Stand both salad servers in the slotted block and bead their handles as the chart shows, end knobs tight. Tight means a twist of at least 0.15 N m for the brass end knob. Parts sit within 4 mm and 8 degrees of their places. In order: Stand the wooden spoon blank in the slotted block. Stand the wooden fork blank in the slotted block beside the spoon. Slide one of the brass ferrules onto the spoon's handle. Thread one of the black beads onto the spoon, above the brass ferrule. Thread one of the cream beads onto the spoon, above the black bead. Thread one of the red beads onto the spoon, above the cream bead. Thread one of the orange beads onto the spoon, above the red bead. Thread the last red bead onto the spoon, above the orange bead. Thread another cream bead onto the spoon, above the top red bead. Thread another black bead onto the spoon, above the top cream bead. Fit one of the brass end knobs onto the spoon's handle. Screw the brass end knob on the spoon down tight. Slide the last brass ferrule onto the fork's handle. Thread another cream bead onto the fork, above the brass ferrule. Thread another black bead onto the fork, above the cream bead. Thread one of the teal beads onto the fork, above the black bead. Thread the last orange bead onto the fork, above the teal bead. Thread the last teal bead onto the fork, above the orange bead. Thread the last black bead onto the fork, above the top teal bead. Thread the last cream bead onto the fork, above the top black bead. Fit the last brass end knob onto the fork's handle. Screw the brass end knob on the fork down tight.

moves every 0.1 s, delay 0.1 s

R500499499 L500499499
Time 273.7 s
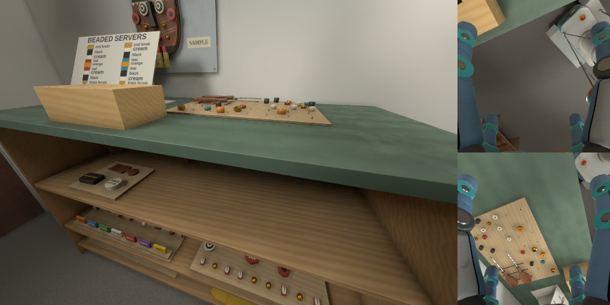C527 R571440320499600500400499492126t500427623i572500623m500572623r428500623e603409258 L453459315500600499600500508126t500573623i573500623m500427623r427500623e402419265 E495527

R500497499 L500497499
R500492498e504498503 L500492498e497501504
R500485498e506494504 L500485498e496498507
R500480498e505488504 L500480499501500500500e496493506
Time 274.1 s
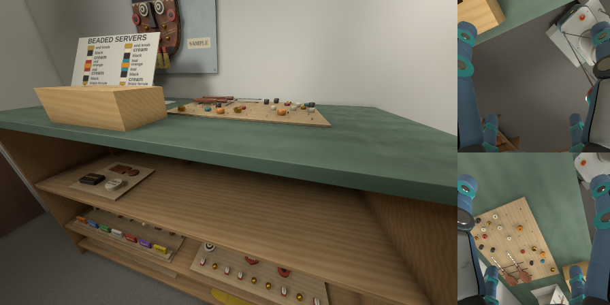C527 R571439320499600500400499492126t500427623i572500623m500572623r428500623e604411259 L453459315500600499600500508126t500573623i573500623m500427623r427500623e402421265 E495527

R500476498e503485504 L500476499e499489505
R501472499501500500500e501483504 L500472499e501487505
R501473499e500483504 L500473499e501486504
R500476499e500483503 L500476499e501485503
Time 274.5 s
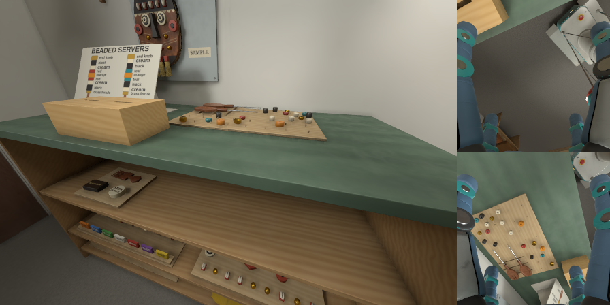C527 R572438320499600501400499492126t500427623i572500623m500572623r428500623e605414261 L453457315500600500600500508126t500573623i573500623m500427623r427500623e401425268 E495527

R499478499e500483503 L500478499e501485502
R500480499e501483502 L500480499e500485502
R500480499e501483502 L500480499e500485502
R500480499e501483502 L500480499e500485502
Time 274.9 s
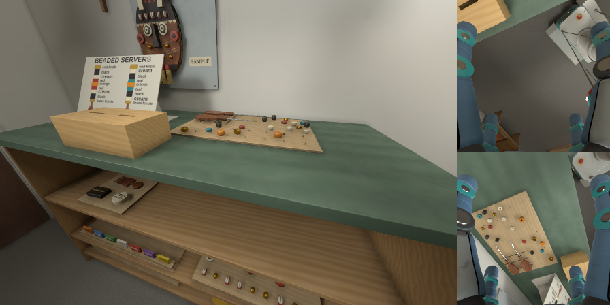C527 R572438320499600501400499492126t500427623i572500623m500572623r428500623e605416262 L453458315500600500600500508126t500573623i573500623m500427623r427500623e401428269 E495527

R500479499e500483503 L500479499e501484502
R500478500e500483503 L500478500e501484502
R500479500e500483503 L500478499e501484502
R500480499e501483503 L500480499e500485502
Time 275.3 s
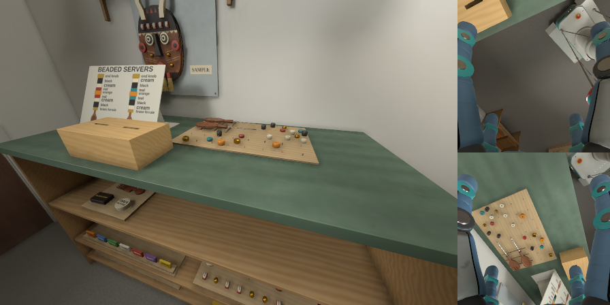C527 R571439320499600501400499492126t500427623i572500623m500572623r428500623e605416263 L453458316500600500600500508126t500573623i573500623m500427623r427500623e402430270 E495527

R500479499e501484503 L500479499e501485502
R500479499e500484503 L500479499e501485503
R500480499e500485504 L501480499e501486503
R500481499e501486504 L500482500e501487503
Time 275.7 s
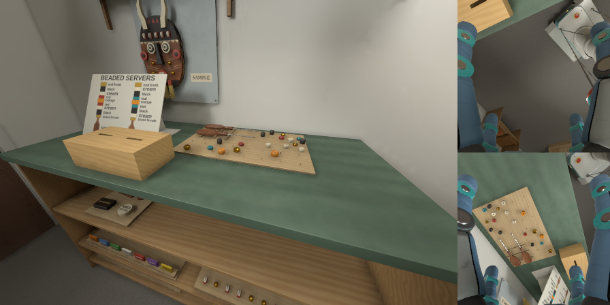C527 R571439320499600501400499492126t500427623i572500623m500572623r428500623e605418265 L453458316500600500600500508126t500573623i573500623m500427623r427500623e402432271 E495527

R500484500499500500500e502487504 L500483500e500488503
R500487499e505488504 L500487499e498490504
R500493499e505495504 L500493499e498497504
Re503501503
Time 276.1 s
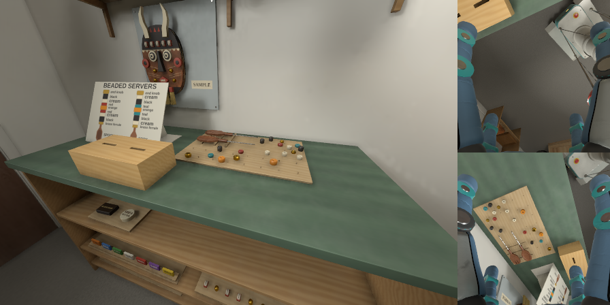C527 R571441320499600500400499492126t500427623i572500623m500572623r428500623e606421266 L453461316500600500600500508126t500573623i573500623m500427623r427500623e402435272 E495527

hold
hold
hold
hold
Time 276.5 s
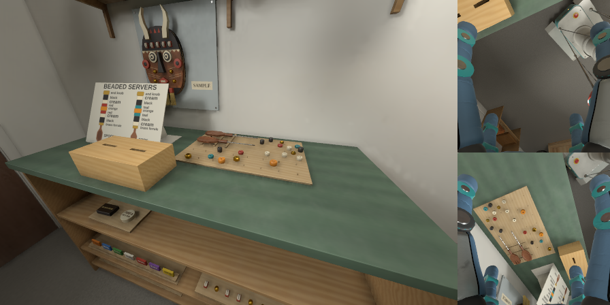C527 R571442321499600500400499492126t500427623i572500623m500572623r428500623e607422267 L453461316500600500600500508126t500573623i573500623m500427623r427500623e401436273 E495527

E500510
E500528
E500544
E500544
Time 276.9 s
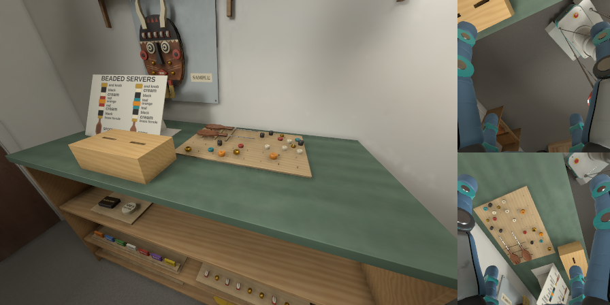C530 R571440321499600500400499492126t500427623i572500623m500572623r428500623e607420267 L453459316500600500600500508126t500573623i573500623m500427623r427500623e401434273 E495530

hold
hold
hold
hold
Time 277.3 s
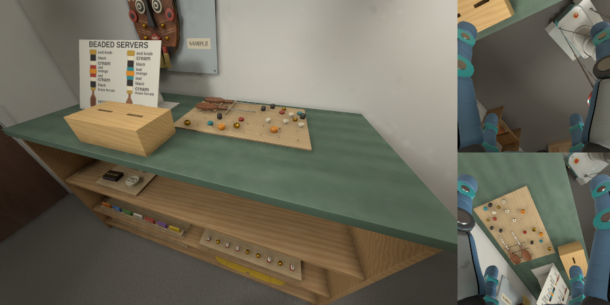C538 R571437321499600500400499492126t500427623i572500623m500572623r428500623e607417267 L453456317500600500600500508126t500573623i573500623m500427623r427500623e401431273 E495538

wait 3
E507495
E530478
E562455
E590435
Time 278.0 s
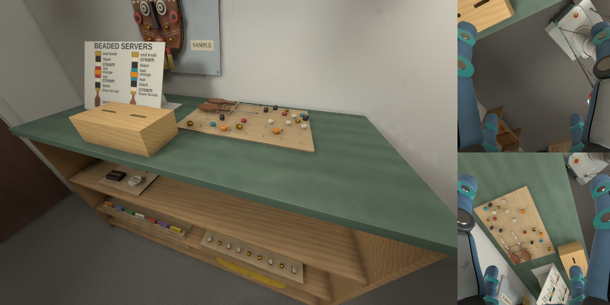C536 R575437318499600500400499496126t500427623i572500623m500572623r428500623e608418263 L456457318500600500600500504126t500573623i573500623m500427623r427500623e403431277 E497536

E602427
E592435
E563455
hold
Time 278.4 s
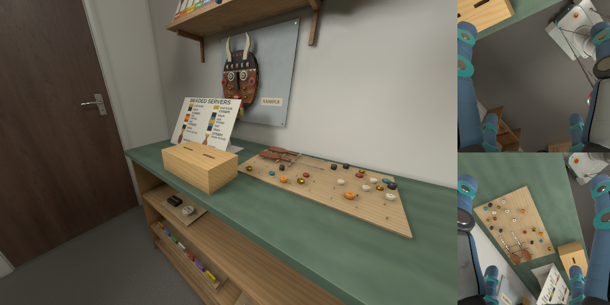C520 R605444282499600501406499534126t500427623i572500623m500572623r428500623e615425218 L495464327500600500594500465126t500573623i573500623m500427623r427500623e430438309 E520520

hold
hold
hold
hold
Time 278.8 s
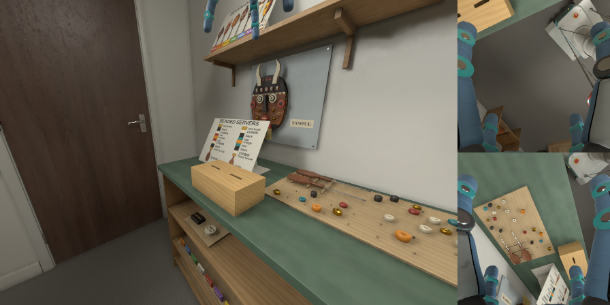C515 R610446270499600501411499545126t500427623i572500623m500572623r428500623e613427205 L507466327500600500589500455126t500573623i573500623m500427623r427500623e440440317 E527515

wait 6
R502510496500494500500t500507500i494500500m500494500r506500500
R504522493500488500500t500512500i488500500m500488500r512500500e509506486
R506530491500485500500t500511500i489500500m500489500r511500500e511508482
R506533490500483500500t500509499i490500499m500490499r510500499
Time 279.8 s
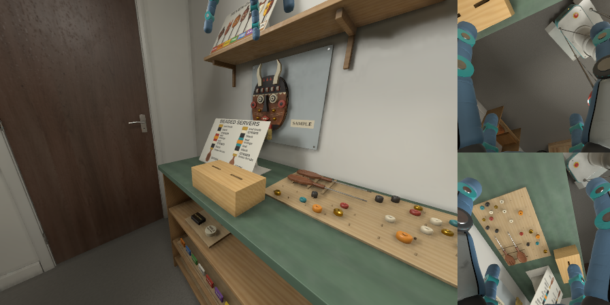C515 R612453268499600500406499534114t500436624i564500624m500564624r436500624e616429200 L507466327500600500589500455126t500573623i573500623m500427623r427500623e440440317 E527515

R506535491500481500500t500506500i490500500m500490500r510500500
R507536491500481500500t500505500i489500500m500489500r511500500
R507536490500482500500t500505500i488500500m500488500r512500500
R507536490500482500500t500506500i489500500m500489500r511500500
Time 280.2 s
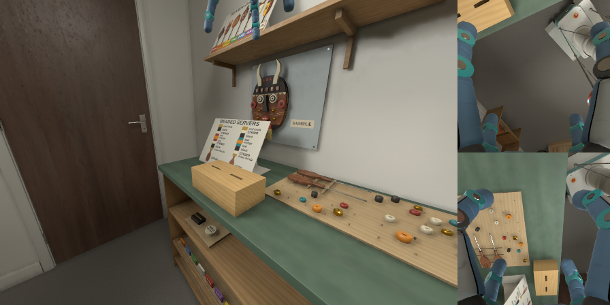C515 R614467265500600500401500511097t500444623i554500623m500554623r446500623e621434196 L507466327500600500589500455126t500573623i573500623m500427623r427500623e440440317 E527515

R506536490500481500500t500507500i489500500m500489500r511500500
R506536490500481500500t500508500i488500500m500488500r512500500
R506533491500481500500t500509500i488500500m500488500r512500500
R506529491500481500500t500509500i495500500m500495500r505500500
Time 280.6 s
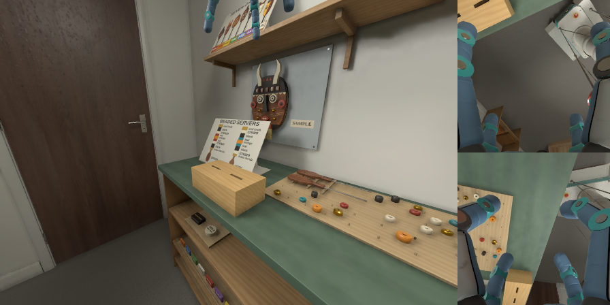C515 R617483261500600500402500483076t500451623i541500623m500541623r459500623e626441190 L507466327500600500589500455126t500573623i573500623m500427623r427500623e440440317 E527515

R506526491500482500500t500511500i495500500m500494500r505500500
R508526489500482500500t500509500i499500500m500499500r501500500
R514532484500481500500t500505499i488500497m500488497r512500497
R519538479500481500500t500503500i498500500m500498500r502500500
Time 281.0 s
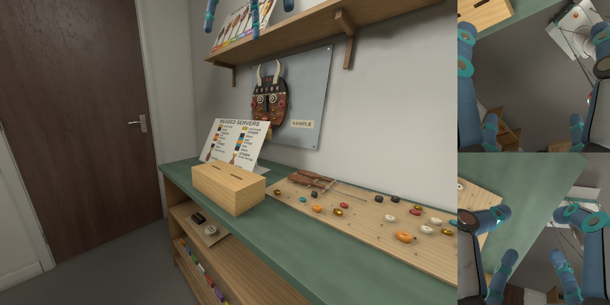C515 R621498256500600500412500453055t500464623i534500623m500533623r466500623e629448183 L507466327500600500589500455126t500573623i573500623m500427623r427500623e440440317 E527515

R520535477500482501500t500505499i493500498m500493498r507500498
R519529477500482501500t500513496i486500495m500487495r514500495
R519525478500481500500t500502500i503500500m500503500r497500500
R519524477500481500500i506500502m500507502r494500502
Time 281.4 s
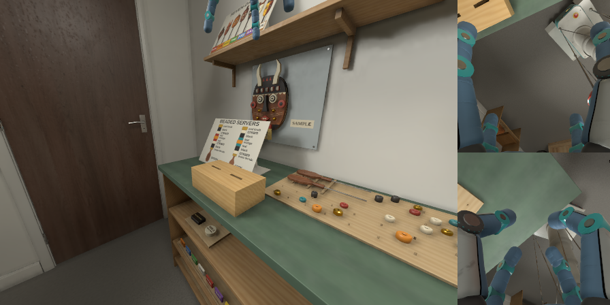C515 R630513247500600500428500430036t500473621i522500620m500522620r478500620e630454173 L507466327500600500589500455126t500573623i573500623m500427623r427500623e440440317 E527515

R520523476500481500500i510500503m500510503r490500503
R521523475500481500500
R520522475500481500500
R519521474500481500500
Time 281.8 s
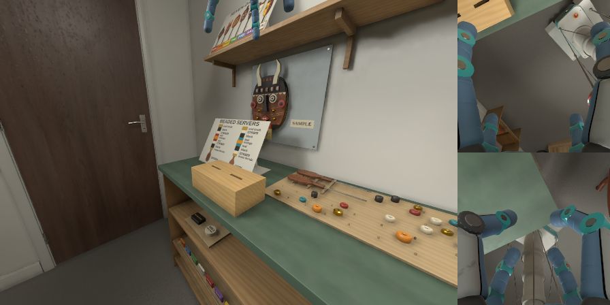C515 R638522238500600500448500415049t500469623i531500623m500531623r469500623e629456167 L507466327500600500589500455126t500573623i573500623m500427623r427500623e440440317 E527515

R518520473500481500500
R518520472501482500500
R517520472501482500500
R517520472500481500500
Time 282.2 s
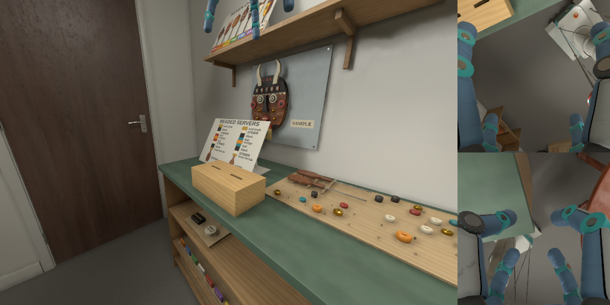C515 R646532226500600500474500404049t500469623i531500623m500531623r469500623e627458159 L507466327500600500589500455126t500573623i573500623m500427623r427500623e440440317 E527515

R519520472500481500500
R520519473500481500500
R520519473500481500500
R520519474500481500500
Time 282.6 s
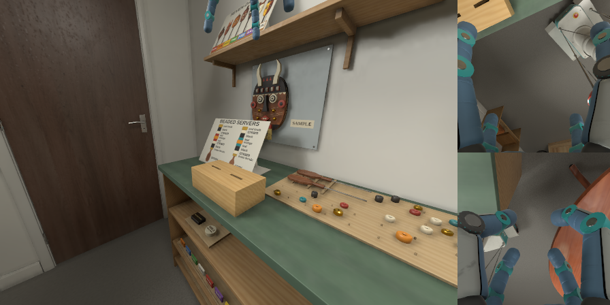C515 R654541214500600500502500400049t500469623i531500623m500531623r469500623e625459154 L507466327500600500589500455126t500573623i573500623m500427623r427500623e440440317 E527515

R520519473501481500500
R519518472501481500500
R517517472500482500500
R514515474500484500500
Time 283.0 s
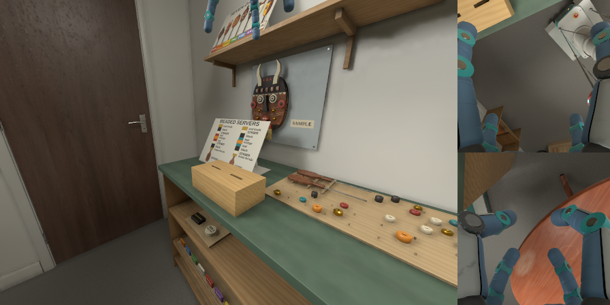C515 R663549203500600500529500404049t500469623i531500623m500532623r469500623e625460152 L507466327500600500589500455126t500573623i573500623m500427623r427500623e440440317 E527515

R511512479500487500500
R509509484500490499500
R505504492500494499500
R501500497
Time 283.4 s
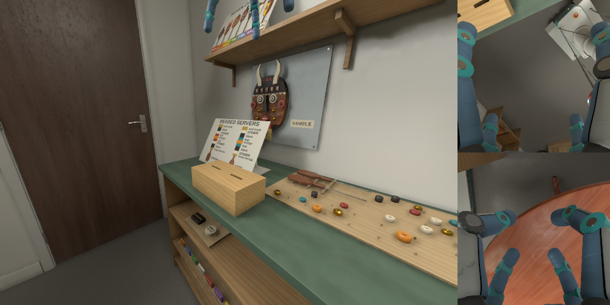C515 R668555193500600500548500412049t500469623i531500623m500532623r469500623e625461152 L507466327500600500589500455126t500573623i573500623m500427623r427500623e440440317 E527515

hold
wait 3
R499498499
hold
hold
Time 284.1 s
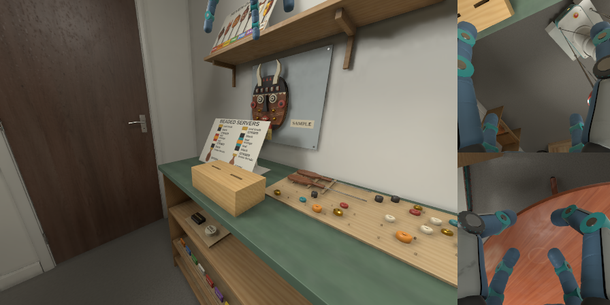C515 R668556193501600500549499413049t500469623i531500623m500532623r469500623e625461152 L507466327500600500589500455126t500573623i573500623m500427623r427500623e440440317 E527515

hold
B500500503
B500500511
B500500524
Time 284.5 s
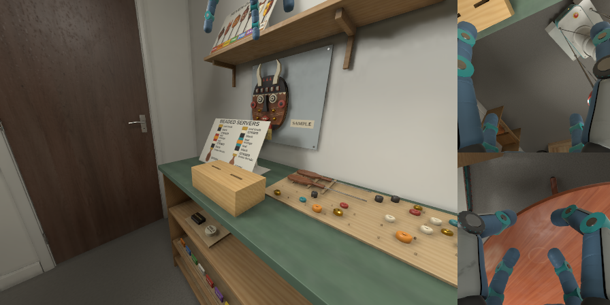C515 R668555193501600500549499413049t500469623i531500623m500532623r469500623e624461151 L507466327500600500589500455126t500573623i573500623m500427623r427500623e441440317 E527515

R500498500 L498499499 B500500537
R500498501 L498499500500499500500 B500501548
R500499502 L499499501 B500503558
B500504566
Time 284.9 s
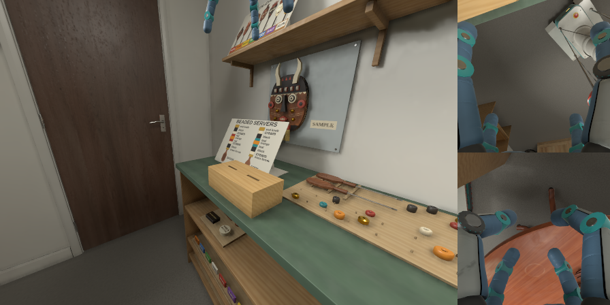C515 R669555193501600500549500413049t500469623i531500623m500532623r469500623e625461152 L506466327500600500590500456126t500573623i573500623m500427623r427500623e440441317 E527515

B500505571
R500499500 B500507575
L499499500 B500510577
B500512577
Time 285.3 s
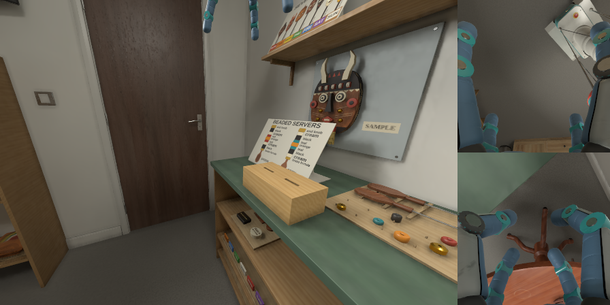C515 R669555193501600500549500413049t500469623i531500623m500532623r469500623e623461148 L506466327500600500590500456126t500573623i573500623m500427623r427500623e443441319 E527515

R499499500 B501514575
B501516570
B501518561
B501520553
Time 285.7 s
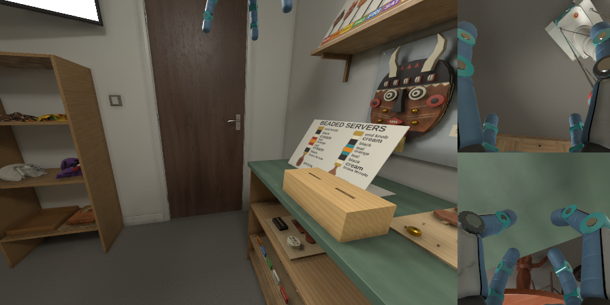C515 R668555193501600500549499413049t500469623i531500623m500532623r469500623e623461149 L506466327500600499590500456126t500573623i573500623m500427623r427500623e442440318 E527515

B500522541
R500499498 B499524529
B499525522
R499498498 L500498498 B499526513
